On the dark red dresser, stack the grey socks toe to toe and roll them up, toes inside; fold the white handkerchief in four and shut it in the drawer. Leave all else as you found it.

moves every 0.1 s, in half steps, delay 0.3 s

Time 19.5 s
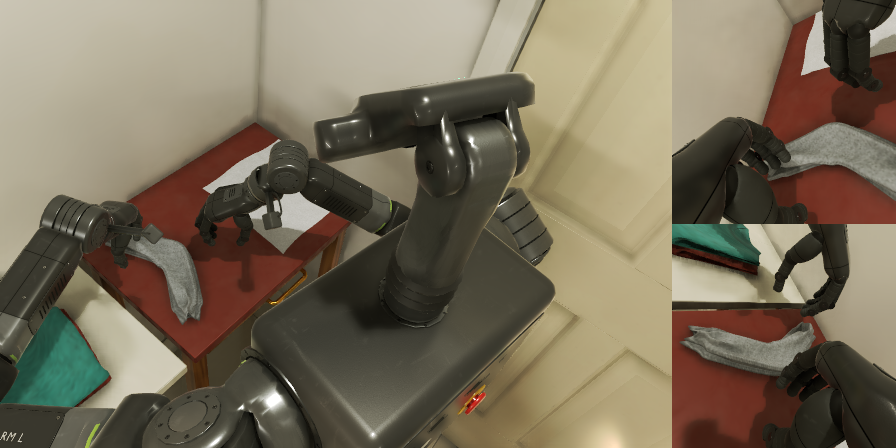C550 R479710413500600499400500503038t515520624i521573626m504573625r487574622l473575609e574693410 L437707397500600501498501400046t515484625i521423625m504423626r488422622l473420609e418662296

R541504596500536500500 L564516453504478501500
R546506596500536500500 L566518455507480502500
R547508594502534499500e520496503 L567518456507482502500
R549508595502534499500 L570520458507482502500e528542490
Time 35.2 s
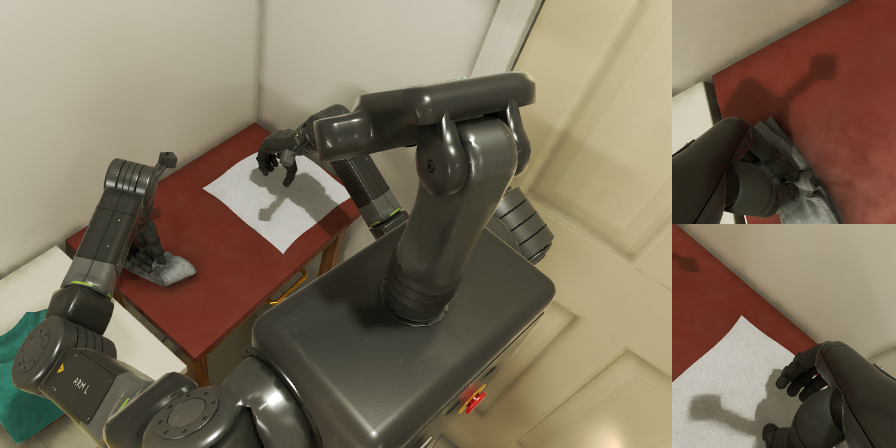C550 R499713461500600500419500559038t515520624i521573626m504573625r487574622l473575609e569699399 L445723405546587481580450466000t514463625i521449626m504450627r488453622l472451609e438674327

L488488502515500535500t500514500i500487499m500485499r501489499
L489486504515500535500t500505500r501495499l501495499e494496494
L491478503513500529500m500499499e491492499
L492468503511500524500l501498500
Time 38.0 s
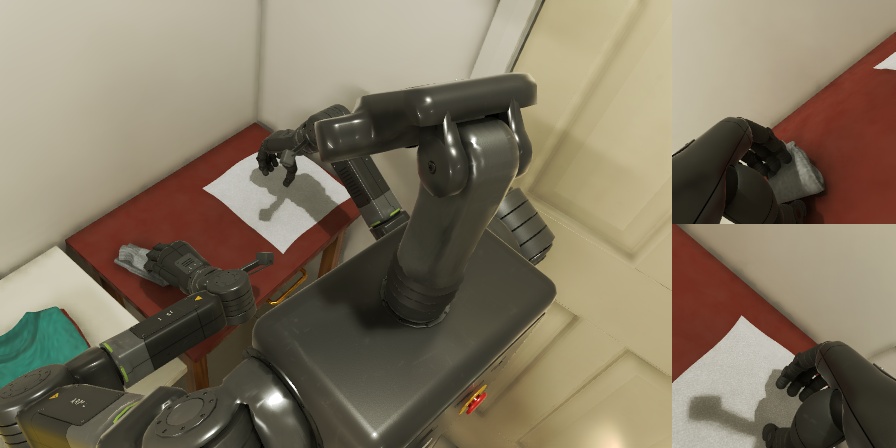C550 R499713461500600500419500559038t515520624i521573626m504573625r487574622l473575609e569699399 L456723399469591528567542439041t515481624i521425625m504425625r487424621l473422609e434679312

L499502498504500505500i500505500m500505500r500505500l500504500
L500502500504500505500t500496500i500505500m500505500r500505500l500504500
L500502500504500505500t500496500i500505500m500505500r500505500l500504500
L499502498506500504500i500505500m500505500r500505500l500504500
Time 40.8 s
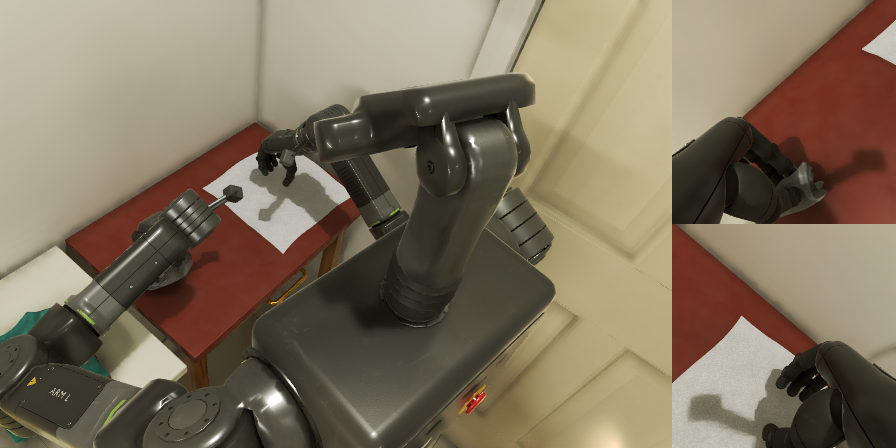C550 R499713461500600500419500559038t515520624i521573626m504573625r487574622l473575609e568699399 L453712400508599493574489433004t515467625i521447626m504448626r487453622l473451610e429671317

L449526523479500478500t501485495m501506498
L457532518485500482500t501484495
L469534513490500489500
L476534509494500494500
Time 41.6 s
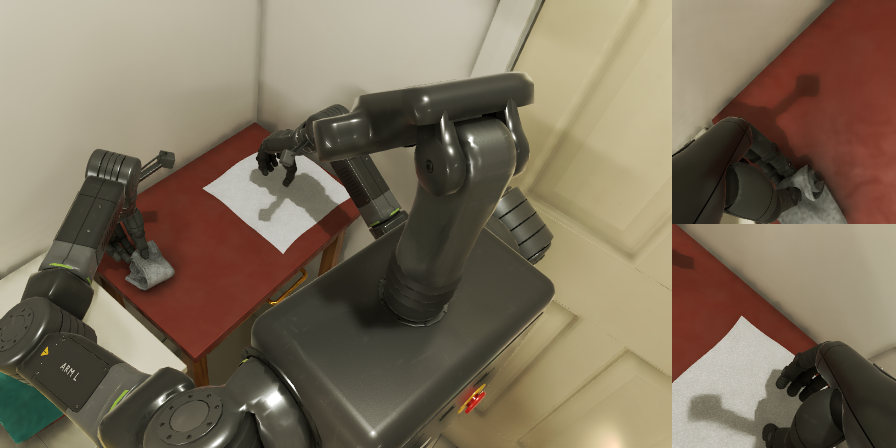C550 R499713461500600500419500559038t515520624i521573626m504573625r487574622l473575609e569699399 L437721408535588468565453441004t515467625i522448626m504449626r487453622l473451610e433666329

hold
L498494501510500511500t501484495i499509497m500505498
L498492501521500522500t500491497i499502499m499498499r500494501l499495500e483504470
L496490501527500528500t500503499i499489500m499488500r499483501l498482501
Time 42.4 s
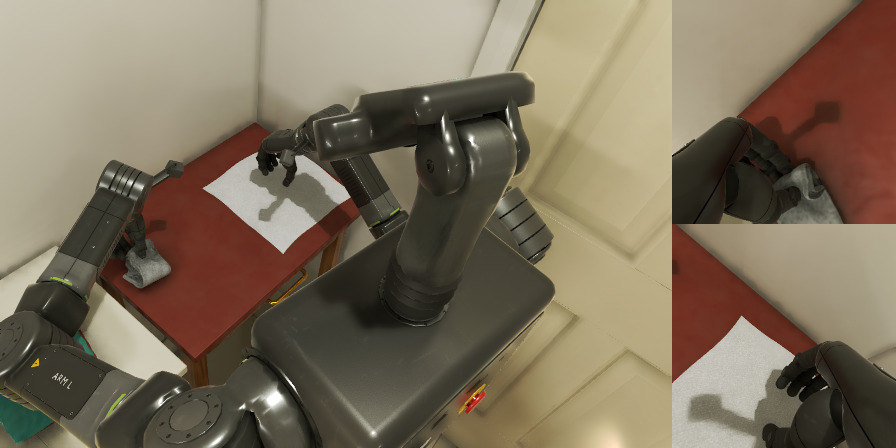C550 R499713461500600500419500559038t515520624i521573626m504573625r487574622l473575609e569699399 L435721409521596481571472435011t515467624i521442626m503441626r487442623l471440611e430667324

R531500540500512500500 L494468506517500517500l500498500
R539502550500516500500e504494511 L501462504514504514500
R540502551500518500500 L512460504511508513500
R537502548500518500500 L525466506506518506500
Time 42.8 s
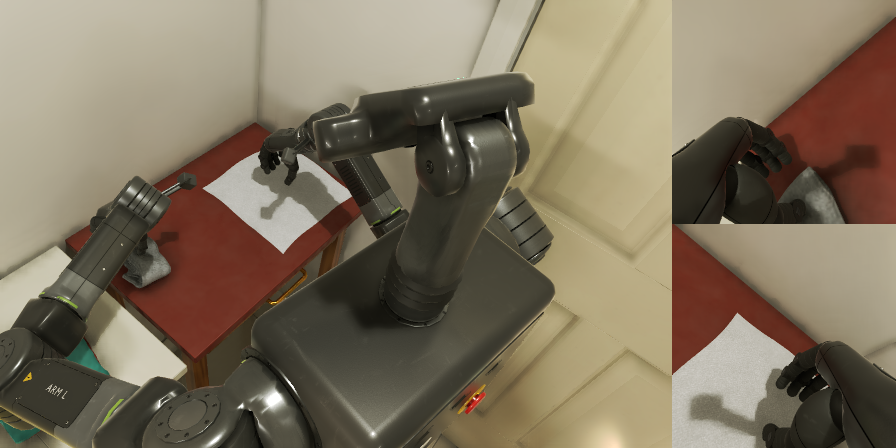C550 R501713463500600500421500561038t515520624i521573626m504573625r487574622l473575609e569699400 L433717411502600498574497433038t515480624i521426625m504427625r487427622l473425609e429669319

R536502546500516500500 L538474510500526500500e493484505
R527502535502510499500 L549482512497534497500
R519502523502508499500 L556484514494536496500
R508502510 L563490520494532496500
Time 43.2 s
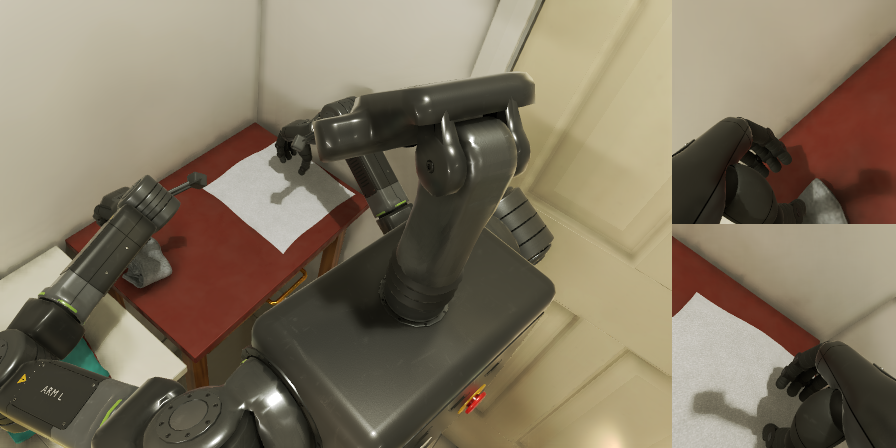C550 R508714474500600499429500570038t515520624i521573626m504573625r487574622l473575609e570698402 L436710413496600504567506426038t515480624i521426625m504427625r487426621l472424609e427667317

R503500503 L570492530494528496500
R502502499 L583498540497524497500
R501502497 L589500546499520498500e538498558
R501504497 L595502551500518500500e546498562
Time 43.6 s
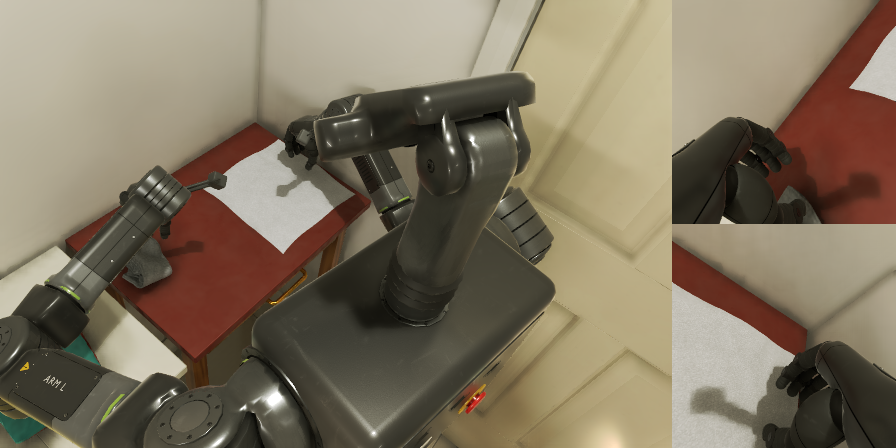C550 R512715478500600500432500573038t515520624i521573626m504573625r487574622l473575609e571697404 L448708417499600501549501413038t515480624i521426625m504427625r487426621l472424609e427665321

R499502498 L593502551502516499500e552498562
R499502496 L587508551502514499500e558502560
R499500496 L576512551502510499500e558502555
R499502496 L561520552500508500500e557496552
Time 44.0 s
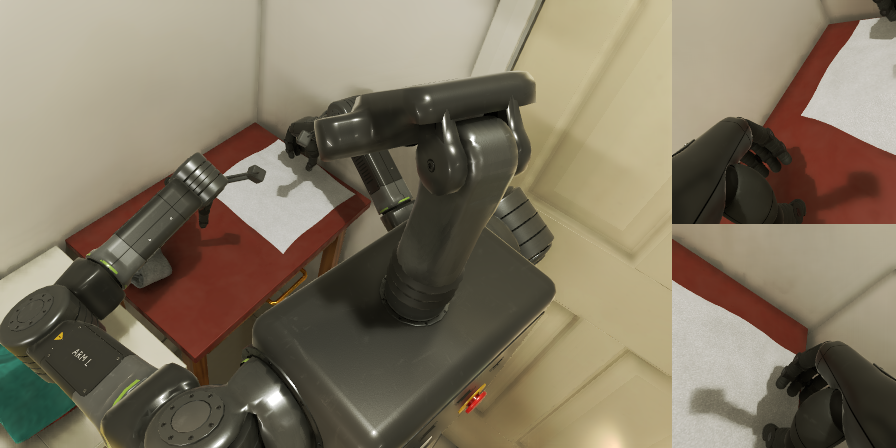C550 R512716479500600500432500573038t515520624i521573626m504573625r487574622l473575609e571697404 L468709428500600499534499406038t515480624i521426625m504427625r487426621l472424609e438665335

R499502498 L551526552e551480552
R499502498 L540530551e548468551
R499502498 L534530547e548474544
L519516529
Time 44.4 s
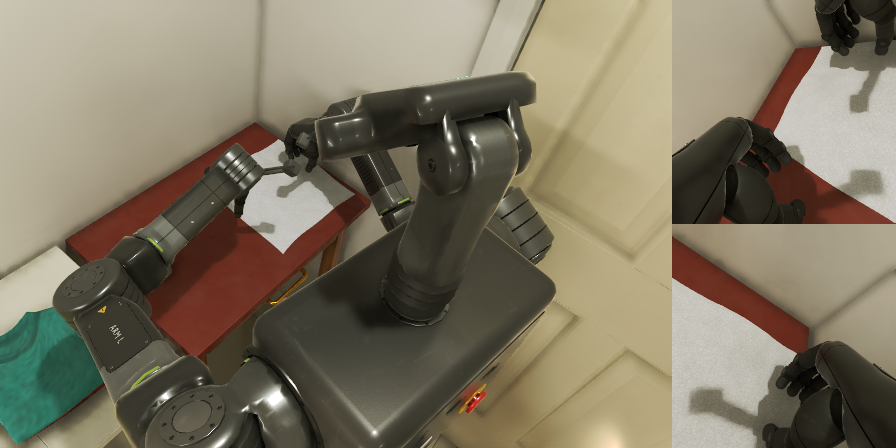C550 R512717478500600500432500573038t515520624i521573626m504573625r487574622l473575609e571697403 L480712438500600499529499404038t515480624i521426625m504427625r487426621l472424609e447665344

hold
hold
hold
hold
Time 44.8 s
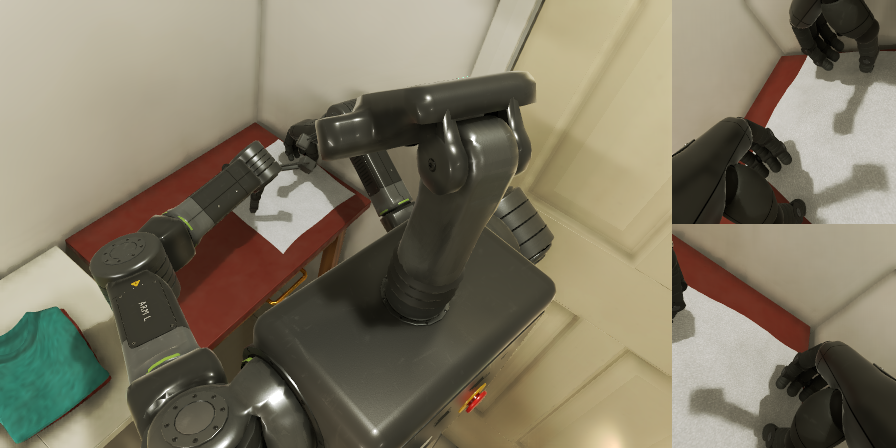C550 R512718479500600500432500573038t515520624i521573626m504573625r487574622l473575609e571697403 L486718446500600499529499404038t515480624i521426625m504427625r487426621l472424609e456660353

R502520493 L502522495
R503542490 L504544492
R503550490 L503550490
R501534496 L501534496
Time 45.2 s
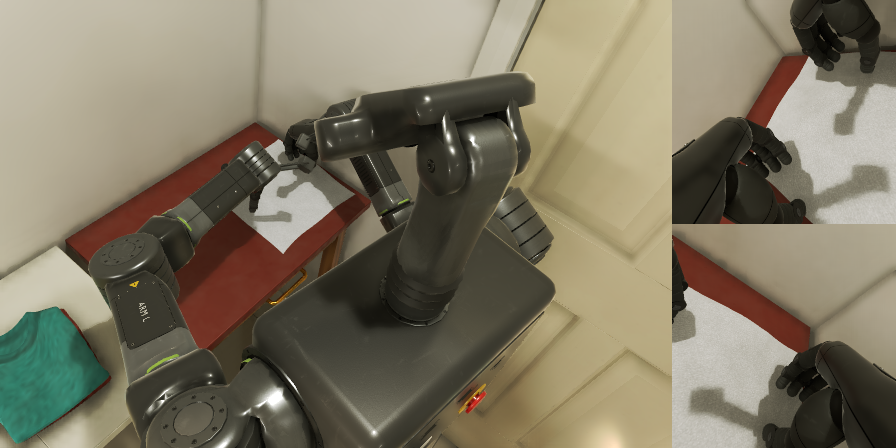C550 R512719478500600500432500573038t515520624i521573626m504573625r487574622l473575609e572698403 L486719446500600499529499404038t515480624i521426625m504427625r487426621l472424609e456661352

R499518498 L499518496
hold
Rt501501500
hold
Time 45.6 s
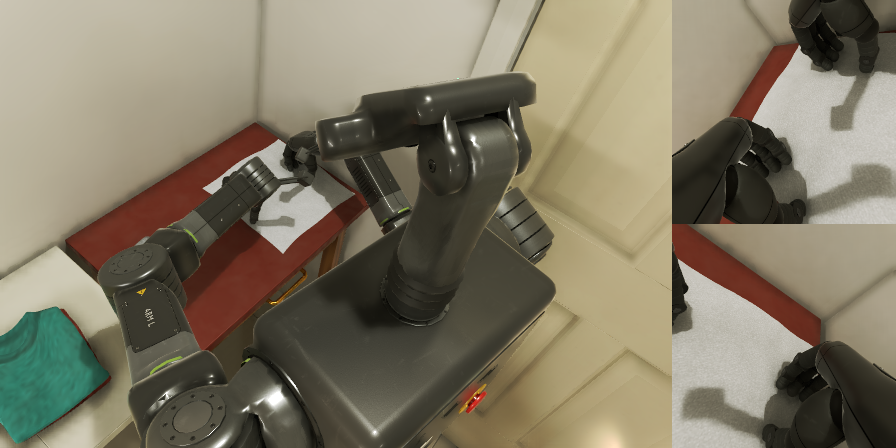C550 R512726478500600500432500573038t514520624i521573625m504573625r487574622l473575609e573699400 L487726445500600500529500404038t515480624i521427625m504427625r487426621l472424609e458664351

hold
Rt501505500i500495500m500496500r500495500l500495500 Lt500495500i500504500m500504500r500505500l500504500
hold
Ri500495500m500496500r500495500l500495500 Lm500505500r500505500l500504500
Rt500505500i500495500m500496500r500495500l500495500 Lt500495500i500504500m500505500r500505500l500505500
Ri500495500m500496500r500495500l500495500 Li500504500r500505500l500505500
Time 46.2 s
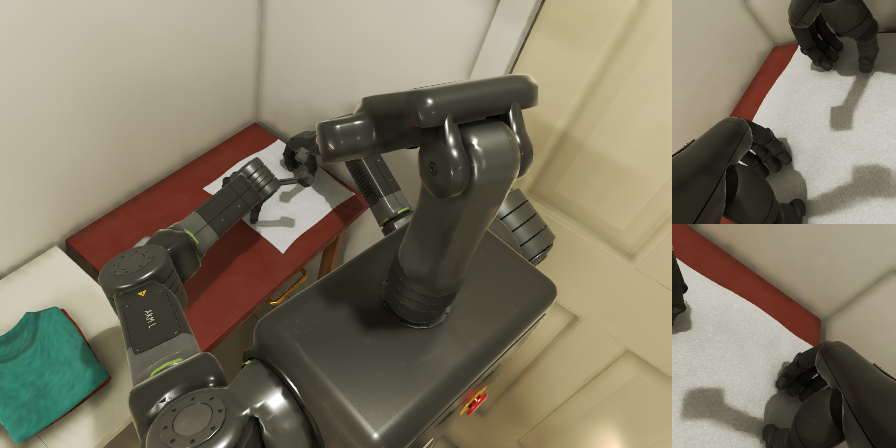C550 R512726478500600500432500573037t515520624i521572625m504572625r487573622l473574609e572699400 L487726445500600500529500404037t515479624i521427625m504427625r487427621l472425609e458664351

Rt500505500i500495500m500496500r500495500l500495500 Lt500495500i500504500m500505500r500505500l500505500
Rt500505500i500494500m500496500r500495500l500495500 Lt501495500i500504500m500505500r500505500l500506500
Rt501506500i500494500m500496500r500495500l500495500 Lt501494500i500504500m500505500r500505500l500506500
Rt501506500i500494500m500496500r500495500l500495500 Lt501494500i500504500m500505500r500505500l500506500
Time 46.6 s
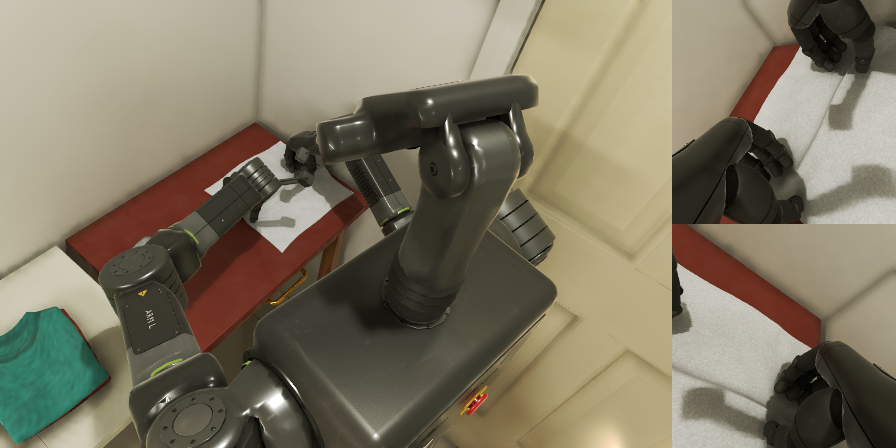C550 R512726478500600500432500573028t515523624i521566626m504567625r487566622l473567609e572699400 L487726445501600500529500404028t514475625i521432625m504433625r487434621l472432609e458664351

Rt501507500i500494500m500495501r500495500l500495500 Lt501494500i500505500m500505500r500505500l501506500
Rt500507500i500494500r500495500l500495500 Lt500493499i500505500m500505500r500505500l501506500
Rt500508500i500494500m500495500r500495500l500495500 Lt500492499i500505500m500505500r500505500l500506500
Rt500503499i500493499m500494499r500495500l500495500 Li500505500m500505500r500505500l500506500
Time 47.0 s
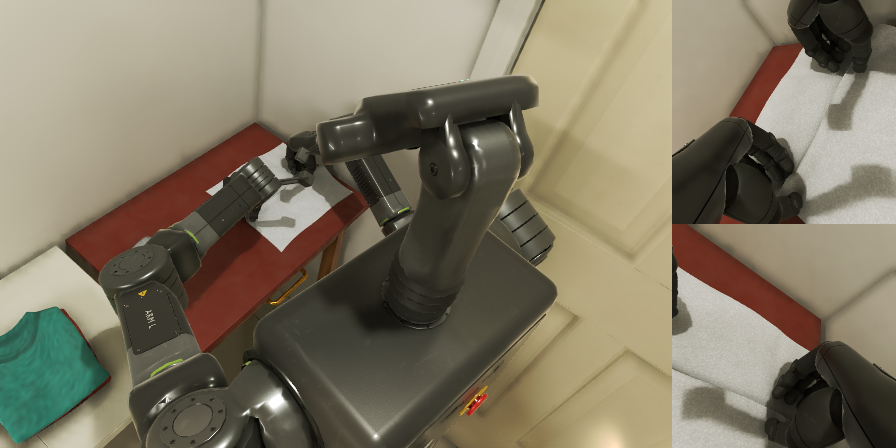C550 R512726477500600500432500573019t515527625i521559626m504562625r487559622l472561609e572699400 L487726445501600500529499404019t515472625i521436625m504439625r487441622l472439609e458664352

Ri500493498m500494499r500495500l500495500 Lt501495500i500505500m500505500r500505500l500506500
Rm500495500r500494500l500495500 Lt500496500i500505500m500505500r500505500
Rm500495500l501496500 Lt500496500i500505500m500505500r500505500
Ri500499500m500495500 Lt500495500i500505500m500505500
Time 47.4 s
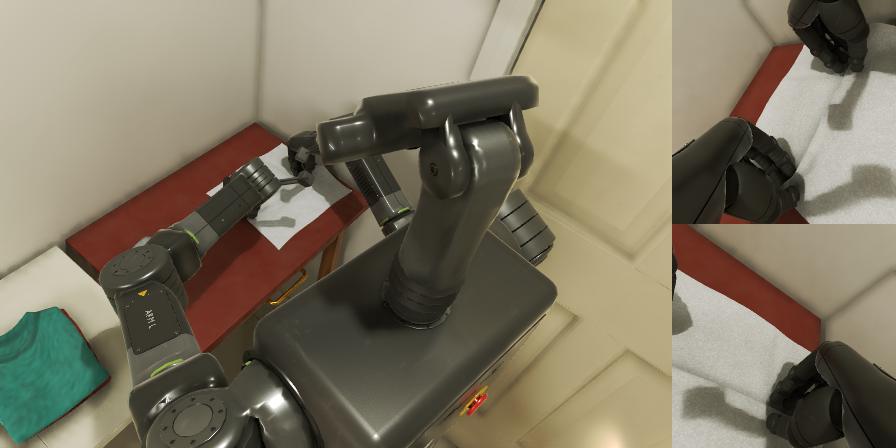C550 R512726477500600500432500573007t515531625i521552626m504556625r487553622l472555609e572699400 L487726445500600500529500404006t515465624i521442625m504445625r487447622l472446610e458664352

Rt501505499i500501500m500500499 Lt500494500i500506499
Rt501513497i499497499m501499499 Li500507498m500501499
Rt502519495i499494498m501498499 L497508497500498500500t501490497m500504498
Rt502517495i499493498m501497499 Lt501484494i499509497m501506498
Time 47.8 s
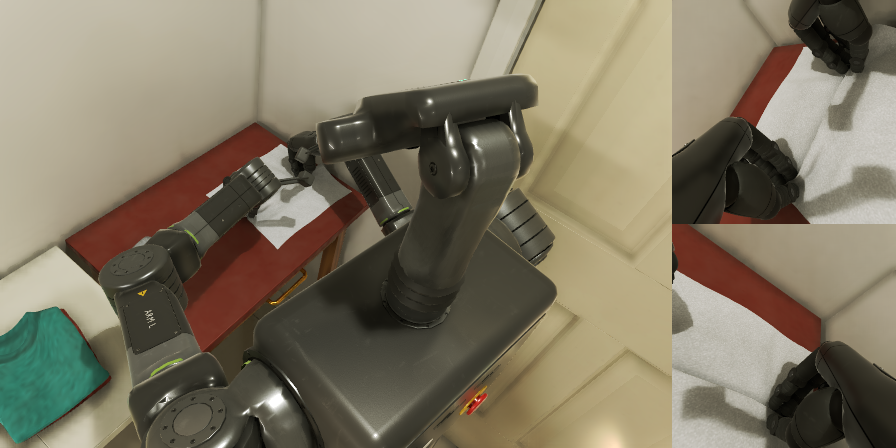C550 R512726478500600500432500573002t515531624i521547624m504548625r487547622l473549609e572699400 L487726445500600500529500404000t515462625i521447626m504451626r487453622l472451610e458664351

Rm500497499 Lt502479491i498512495m501508496
Rt502513496i499492497m500497499 Lm501507497
hold
R501494497m500497499 L497496497
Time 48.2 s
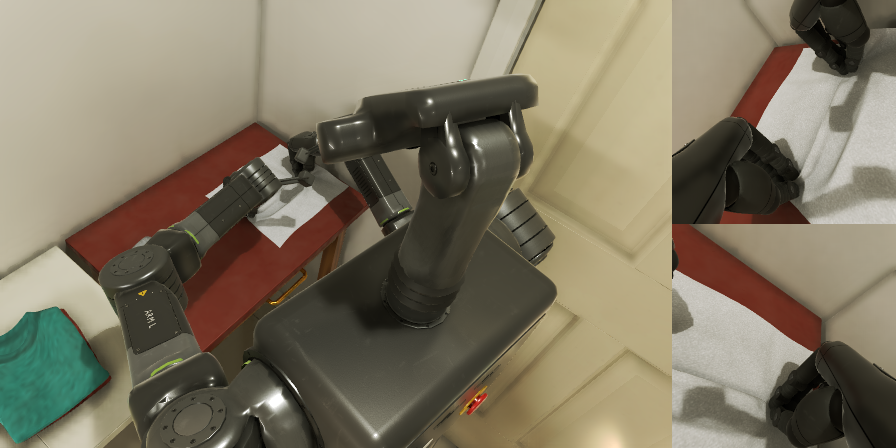C550 R512726478500600500432500573000t515539623i521547625m505547624r487547622l473549609e572699400 L487726445500600500529500404000t515462625i521449626m504451626r487453622l472451610e458664351

R501474497500500500500i499491496m500496498 L496474495t502479492
R499448498503500501500t503513495 L494450496503500501500
R496430495504500505500 L494430494507500502500e471470498
R492420490507500508500 L492422490510500503500e466468495
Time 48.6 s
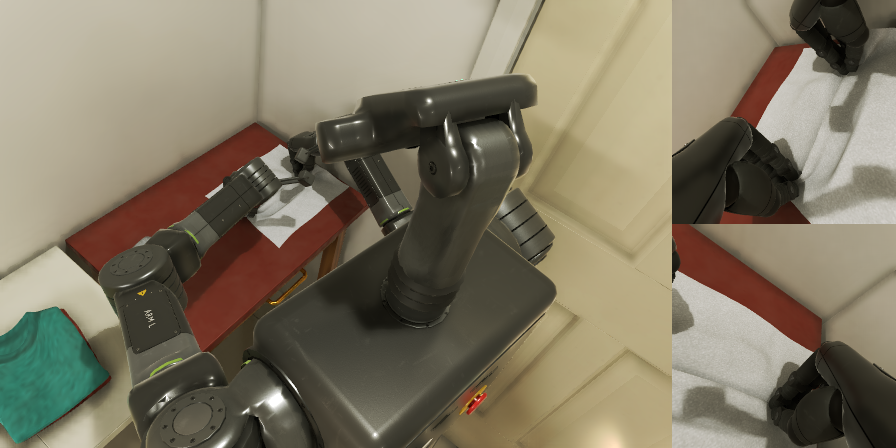C550 R512726477500600500432500573000t513540623i520547625m504546624r487547622l473549609e572699400 L487725445500600500529500404000t515461625i521448626m504451626r487453622l472451610e458664351

R490416489510500509500 L489416487512500504500e461468491
R482418485512498510500 L484418485517500505500
R474424482516498514500 L474424480519500506500
R461436474519498517500i500494497m500500499r500504500l500504500 L460436472522498509500
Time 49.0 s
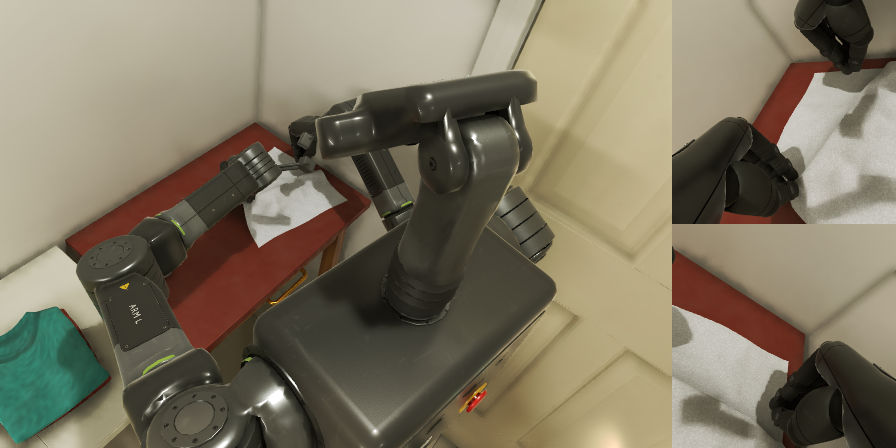C550 R511712477496600504432495573000t513540623i520547624m504546624r487547622l473549609e572698402 L485712444499600505529505405000t515461625i521448626m504451626r487453622l472451610e452659351

R447450466520498520500t503510496i500496498 L448452463527498509500
R436462459523496523500t502501500i501502501m500503501 L439464456531496510500
R430470455524496525500t502499500e492520460 L432472452533496509500e439512426
R444478463519496518500i501502501e504512475 L447478460526496508500
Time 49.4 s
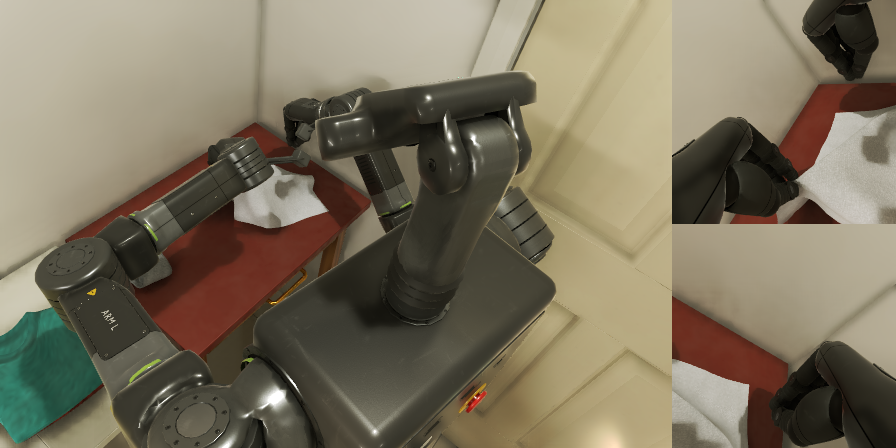C550 R503697473484597517433477571000t513540623i520547624m504547624r487550622l473552609e569699400 L477696440492597522529523407000t515461625i521448626m504451627r487453622l472451610e440656343

R472488481510498509500t501500500e507504491 L471488479
R494496496503500503500
Rt501507498i500496498m500498499
Rt502513495i499493496m500497498
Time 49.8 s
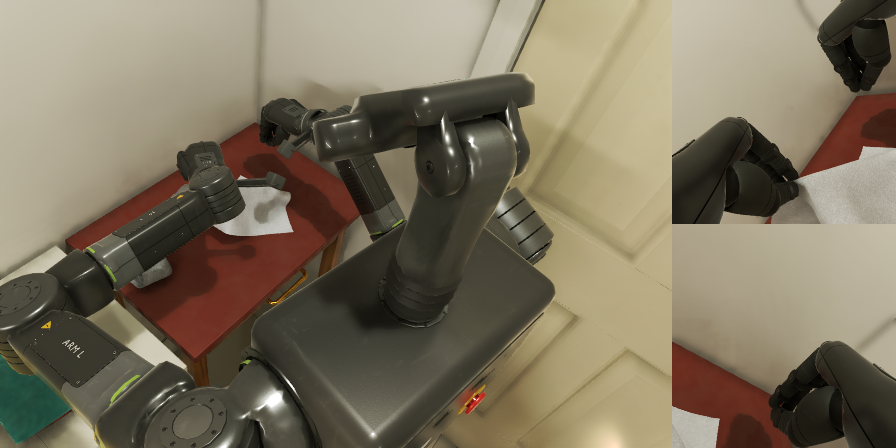C550 R492692466472592528435460565000t514539623i521549625m504549625r487551622l473553609e569702395 L467692433487591538530540414000t515461625i521448626m504451627r487453622l472451610e431658332

Rt502510496i499495497
R499496496t501499500i499500500m501500500 L501498496
Rt501497501m500501500 L501498496
Ri500499500 L501498496
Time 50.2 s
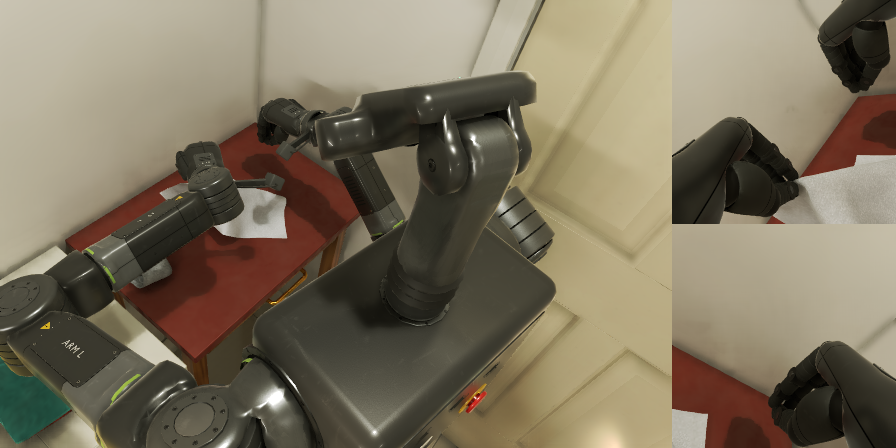C550 R492692467471591529436459565000t514542622i522549625m504549624r487551622l473553609e569702394 L467692433487592538530540414000t515461625i521448626m504451627r487453622l472451610e430658331

hold
Rt501500500
Rt502506498i500496498m501498499
Rt502513496i499493497m501496499
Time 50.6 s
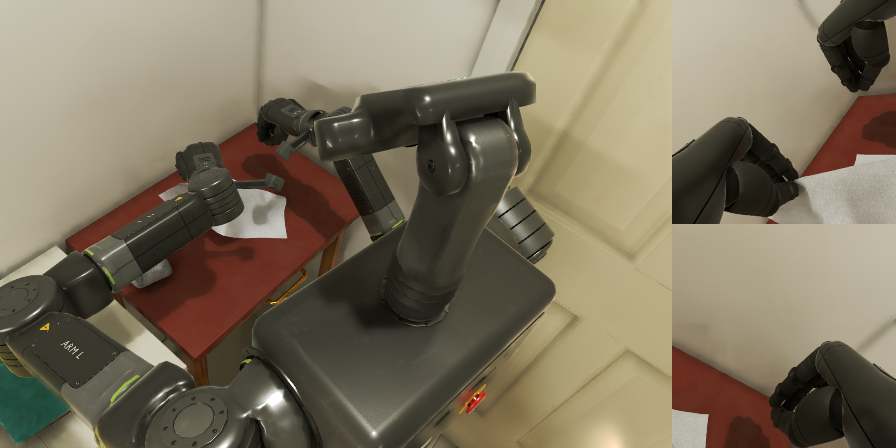C550 R491692467471591529436460565000t514539623i521550625m504550624r487551622l473553609e569702394 L467692433487592538530540414000t515461625i521448626m504451627r487453622l472451610e430658331

Rt502510497i499494498m500497499
Rt501499500i499500500m500500501
R501500497t501498501m500501500
R509512495497498497500t501493501i500505501m500506501r500505500l499505501
R516524490494498494500t501486501i501516502m500514501r500511500l499513501
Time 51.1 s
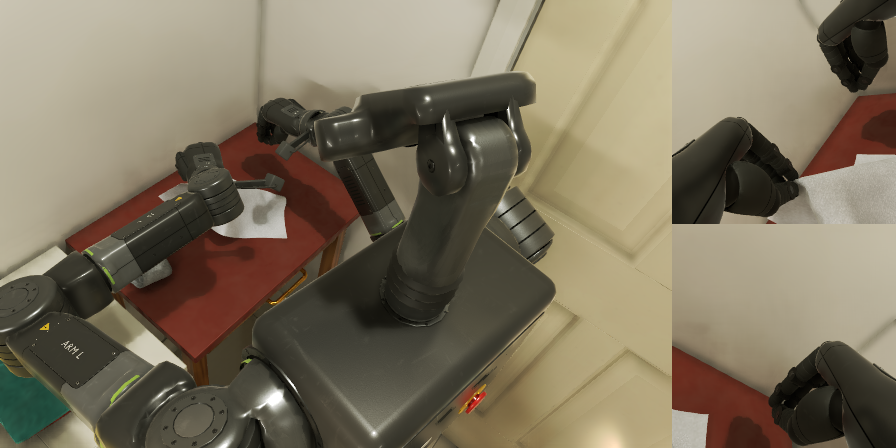C550 R491692467471591529436460565000t514542622i522549625m504549625r487551622l473553609e569702394 L467692433487592538530540414000t515461625i521448626m504451627r487453622l472451610e430658331

R519530489493498492500t500482501i501523501m500517500r500521500l499518500
R519530487493500492500t500486501i500518500m500518500l500516499
R517530488492500490500i499509499r500510500l500510499
R514528484490502491500i499503499r500504500l501505499
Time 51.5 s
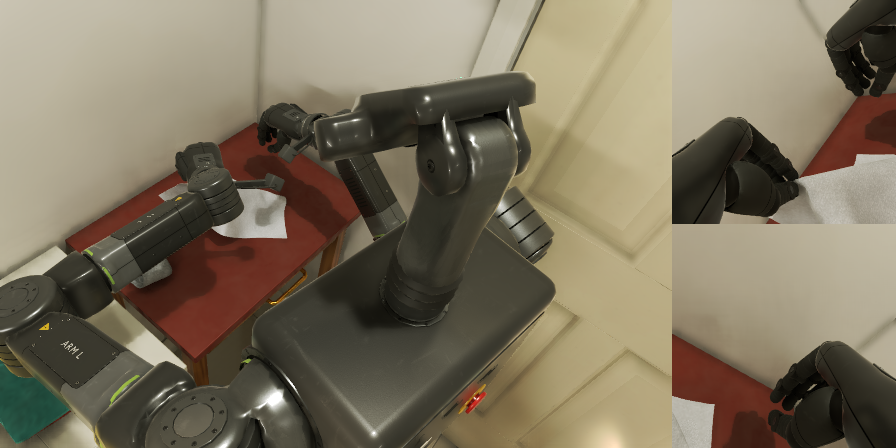C550 R493696466474593526434463565013t515531624i522559627m504559626r487559622l472562610e570702394 L467692433487592538530540414000t515461625i521448626m504451627r487453622l472451610e430658331

R511526483493502492500
R510526481494504494500
R508526480494506494500
R505526479494508494500
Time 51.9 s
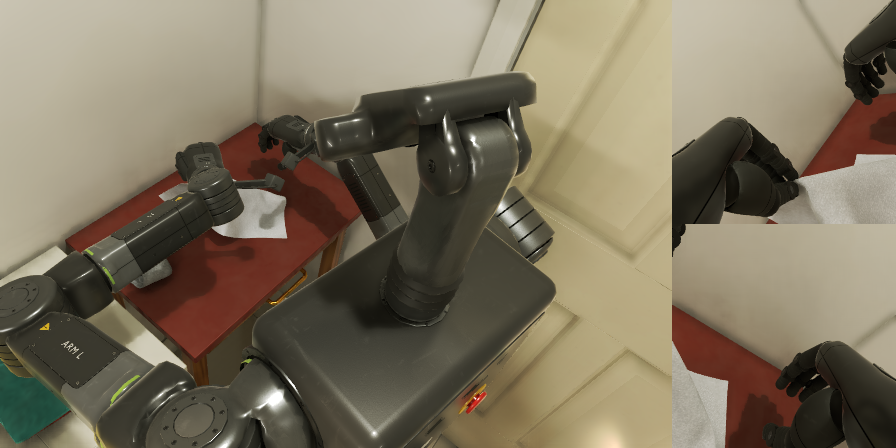C550 R497702463480596520432471568037t515520625i521573626m504573626r487573622l472575609e573703393 L467692433487592538530540414000t515461625i521448626m504451627r487453622l472451610e430658331

R503524478494508494500
R503524478494508496500e507504489
R502524476494508496500e516502498
R503522480496508495500e514502497
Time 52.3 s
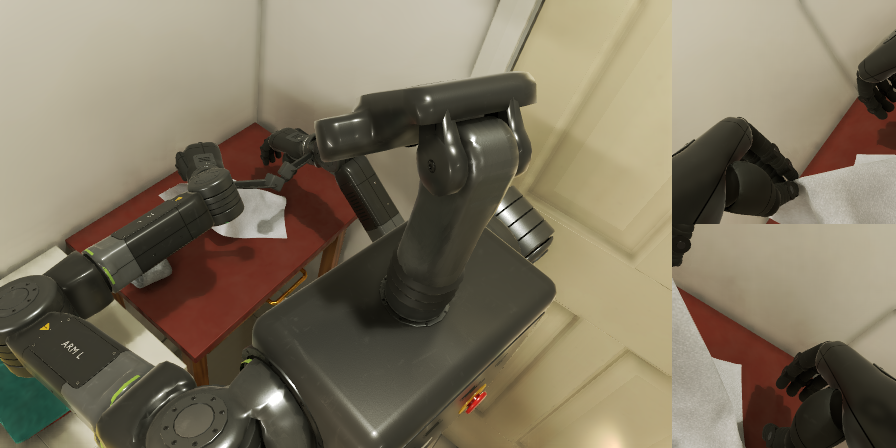C550 R499709459485598516435478573038t515520625i521573625m504573626r487574622l473575609e573704388 L467692433487592538530540414000t515461625i521448626m504451627r487453622l472451610e430658331

R501514485497506497500e505502496
Re499500498
hold
hold
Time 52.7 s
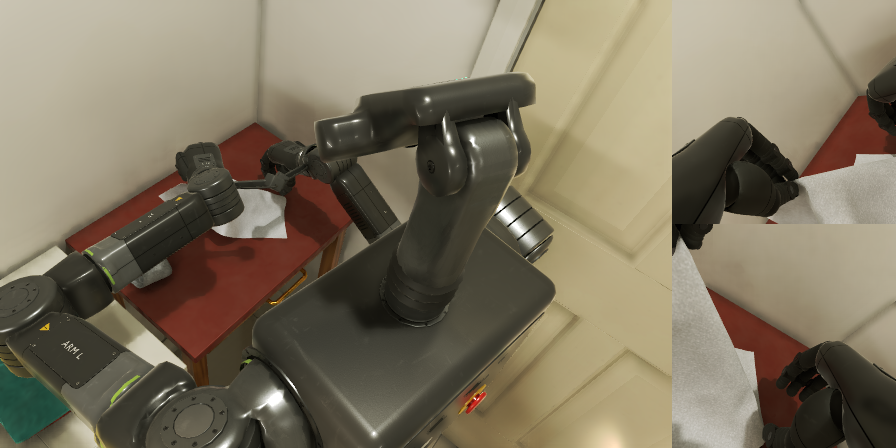C550 R499713455489598513438482577038t515520625i521573625m504573626r487574622l473575609e575705387 L467692433487592538530540414000t515461625i521448626m504451627r487453622l472451610e430658331

R493508488496514495500e489500498
R485520476491526493500e480500497
R482528473489530493500e481498501
R486530479489524493500e488498507
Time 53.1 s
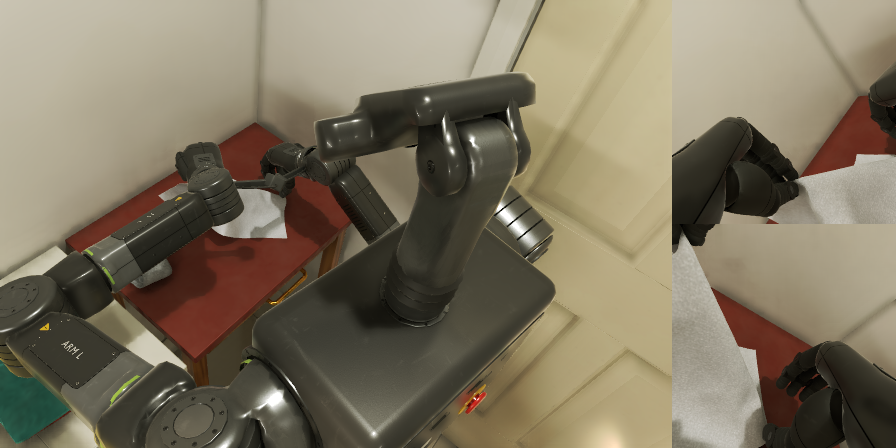C550 R499714454490599513441484579038t515520625i521573625m504573626r487574622l473575609e575705387 L467692433487592538530540414000t515461625i521448626m504451627r487453622l472451610e430658331

R491532488492516495500e494498506
R495536493494510496500e503498508
R499534496 L501496497
R501528497497502499500
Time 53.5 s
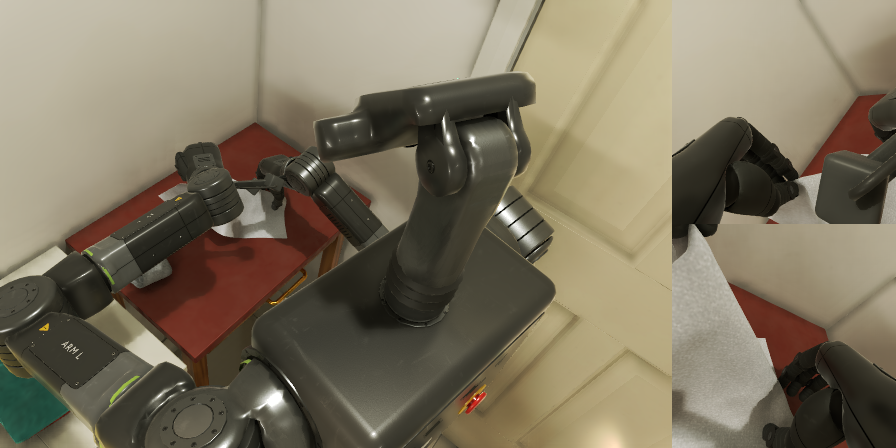C550 R496721450496600506454493589038t515520625i521573625m504573626r487574622l473575609e572704388 L467692433487592538530540414000t515461625i521448626m504451627r487453622l472451610e430658331

R501516497
hold
hold
Rt501499500
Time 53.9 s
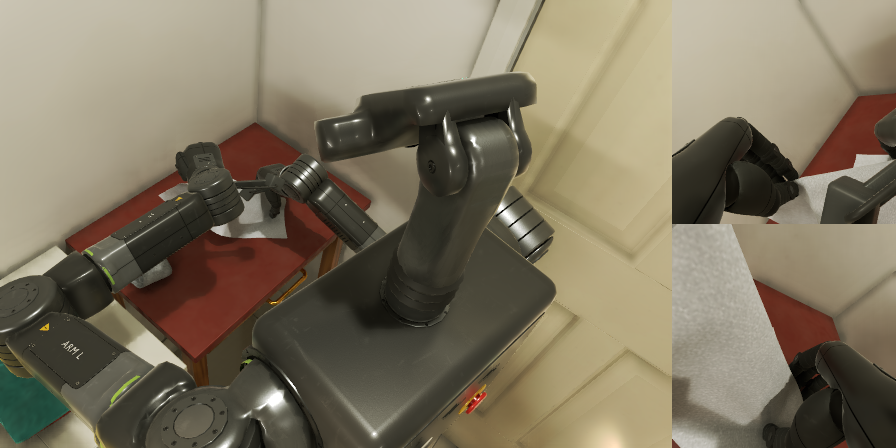C550 R496725450497600504457495590037t514521624i521573625m504573626r487574622l473575609e572704388 L467691433487591538530540414000t515461625i521448626m504451627r487453622l472451610e430658331

Rt502499500
hold
hold
hold
Rt502499501
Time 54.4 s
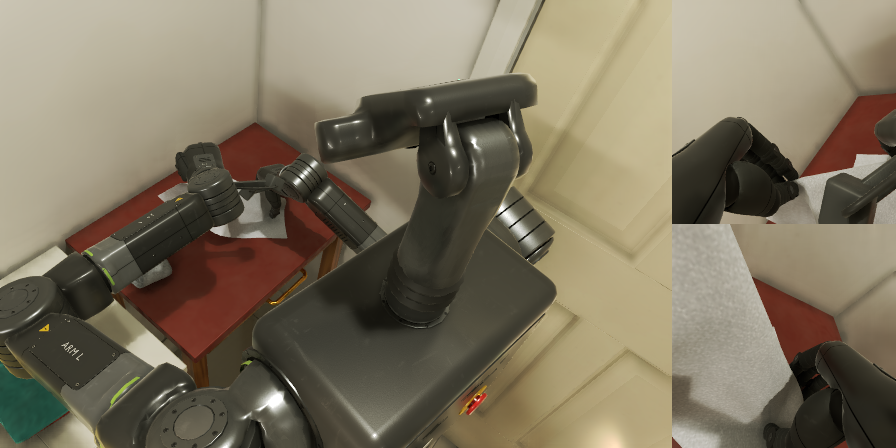C550 R496726450498600504457495590038t514520624i521573625m504573626r487574622l473575609e572704388 L467692433487591538530540414000t515461625i521448626m504451627r487453622l472451610e430658331

hold
Rt501504501i500495500m500494500r500494500l500494500
hold
Rt501504500i500495500m500494500r500494500l500494500
Rt501506500i500495500m500494500r500494500l500495500
Ri500495500m500494500r500494500l500495500
Ri500495500m500494500r500494500l500496500
Rt501507500i500495500m500494500r500494500l500496500
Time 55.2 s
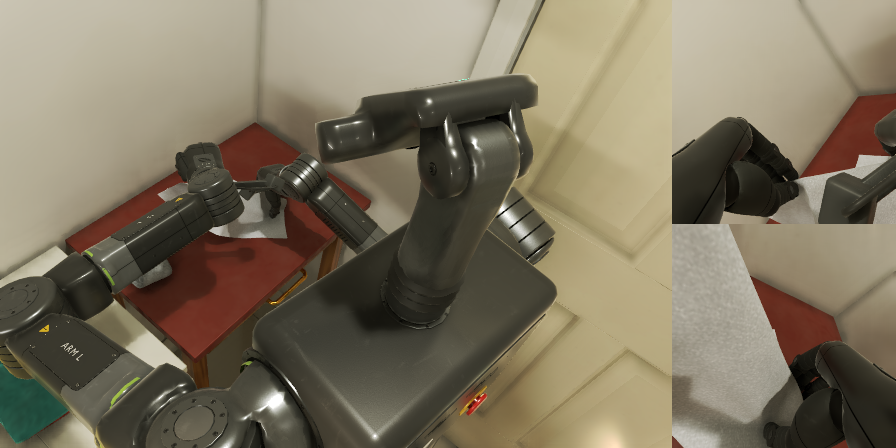C550 R496725450498600504457496590030t514522625i521567625m504566626r487566622l472568609e572704388 L467692433487591538530540414000t515461625i521448626m504451627r487453622l472451610e430658331

Rt501507500i500495500m500494500r500494500l500496500
Rt501508500i500494500m500494500r500494500l500496500
Rt501508500i500494500m500494500r500494500l500496500
Rt501508500i500494500m500494500r500494500l500496500
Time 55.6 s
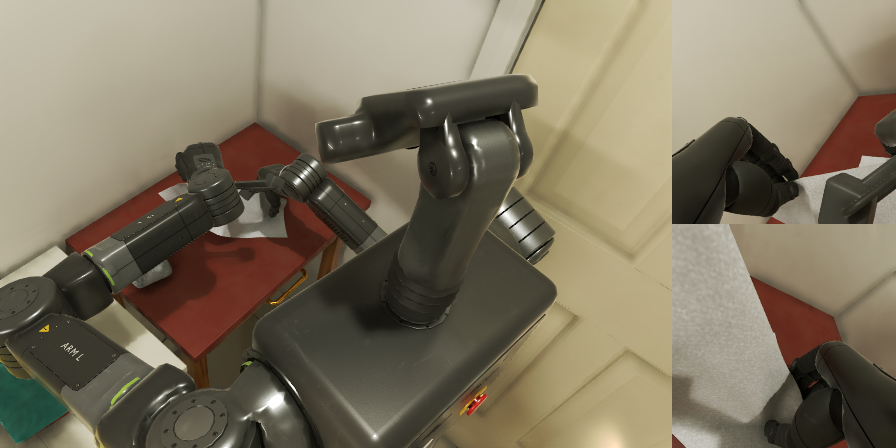C550 R496725450498600504457496590019t514526625i521561626m504558626r487558622l472563609e572704388 L467692433487591538530540414000t515461625i521448626m504451627r487453622l472451610e430658331

Rt501509499i500494499m500494499r500494499l500496500
Rt501509499i500494499m500494499r500494499l500496500
Rt501508499i500495499l500496500
Rt500506500i500496500l500495500
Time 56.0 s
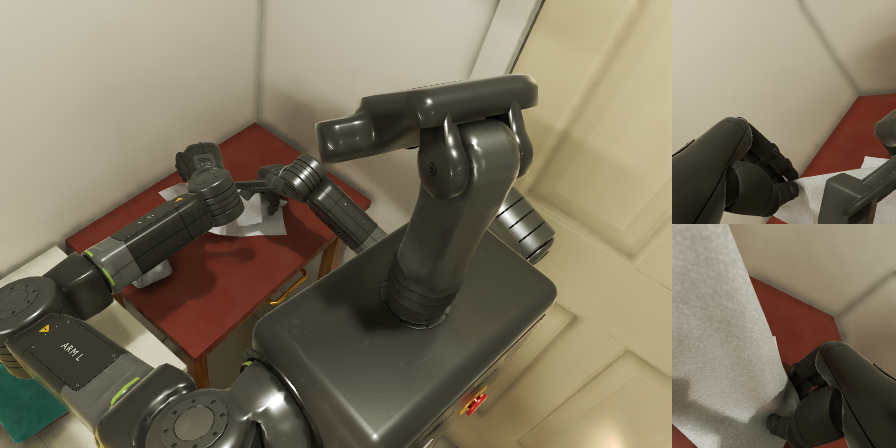C550 R496725450498600504457495590004t514533625i521553626m504550626r487551622l472558609e572704388 L467692433487591538530540414000t515461625i521448626m504451627r487453622l472451610e430658331

Rt500501500i500496500l501495500
Rt501508498i500497499m500497499l501495500
Rt502515495i499493497m501495498
Rt502522492i499491496m501494497
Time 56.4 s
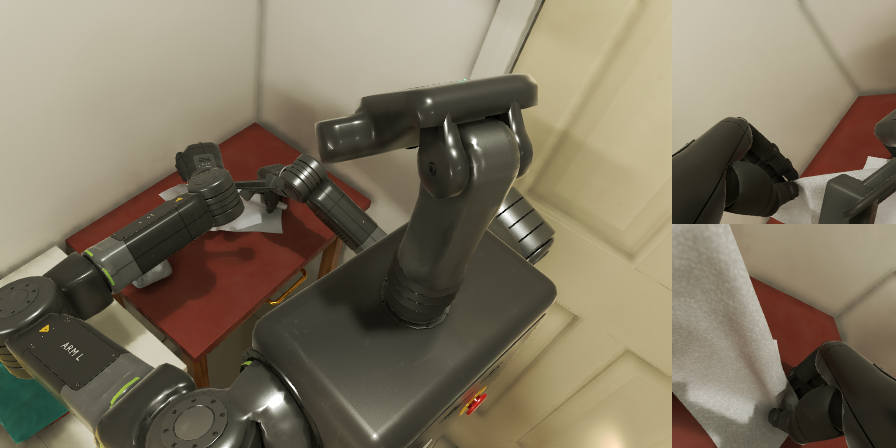C550 R496725450497600504457495590000t515537625i521550626m504548626r487547621l472553609e572704388 L467692433487591538530540414000t515461625i521448626m504451627r487453622l472451610e430658331

hold
hold
hold
R503502503502496499500
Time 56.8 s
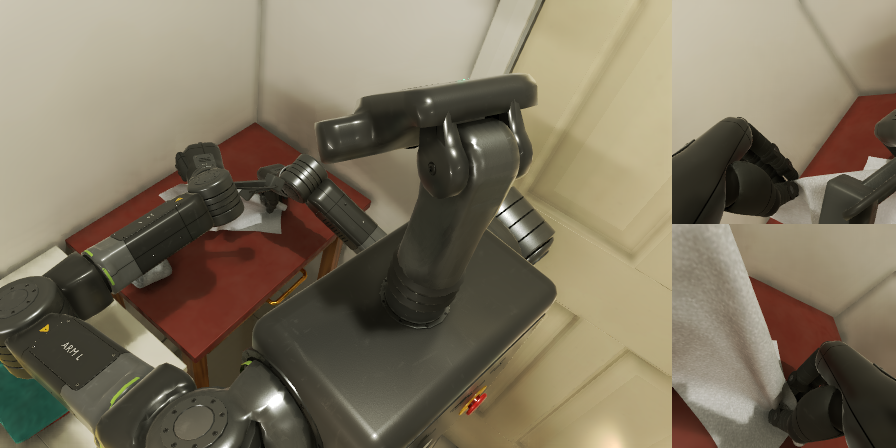C550 R496725450497600504457495590000t514537625i521548625m504547626r487547621l473549609e572704388 L467692433487591538530540414000t515461625i521448626m504451627r487453622l472451610e430658331

R506486511504488501500
R509468520508480504500
R510452526509478507500
R506446530512478509500
R502442533515480512500
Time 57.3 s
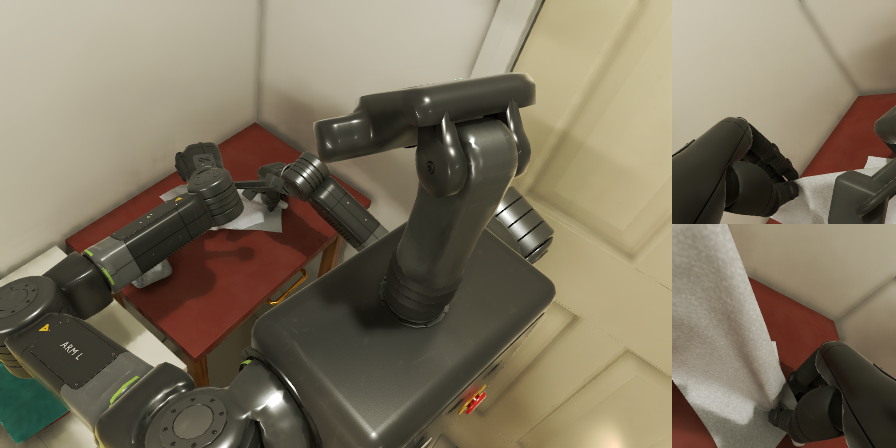C550 R497723452496600506450493586000t514537625i521548625m504547626r487547621l473549609e575704391 L467692433487592538530540414000t515461625i521448626m504451627r487453622l472451610e430658331

R500442536517480513500
R500444536517482513500
R498442535516484514500
R494444530516488514500
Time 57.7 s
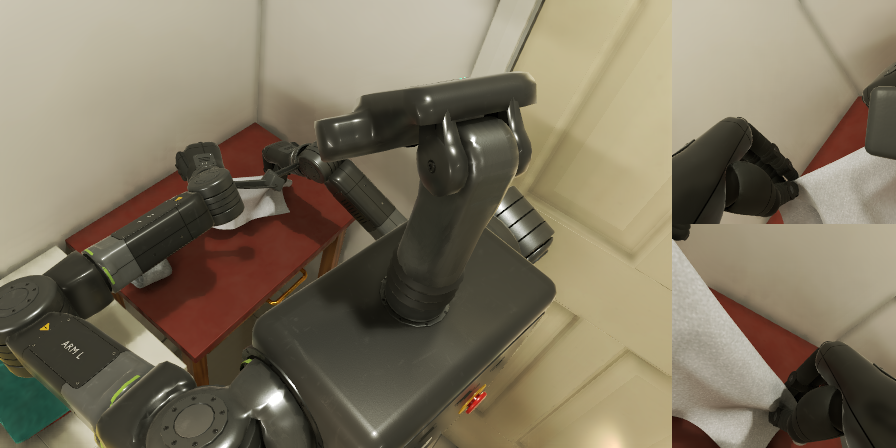C550 R497712459488598515439481577000t514537625i521548625m504547626r487547621l473549609e580701397 L467692433487592538530540414000t515461625i521448626m504451627r487453622l472451610e430658331

R491444527516490515500
R489444523516490515500
R492454518513492512500
R496474508
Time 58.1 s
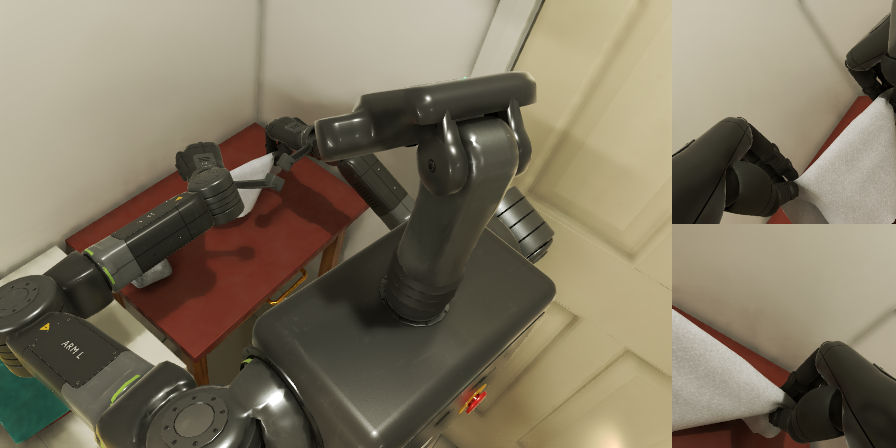C550 R496702466478595523435469569000t514537625i521547625m504547626r487547621l473549609e582698401 L467692433487592538530540414000t515461625i521448626m504451627r487453622l472451610e430658331

hold
hold
hold
hold
